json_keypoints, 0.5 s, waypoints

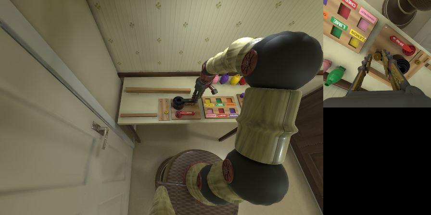R 528 0 110, -1 0 -100, -67 74 0, 34. Camera 41 197 867, 46 4 -89, 10 -100 0
{"arm": {"points": [529.5, 0.8, 229.7, 546.7, -19.7, 109.6, 510.1, 20.5, 109.7]}}

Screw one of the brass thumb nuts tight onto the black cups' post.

{"arm": {"points": [530.2, 2.1, 229.4, 555.1, 9.0, 109.1, 502.7, -5.6, 109.7]}}
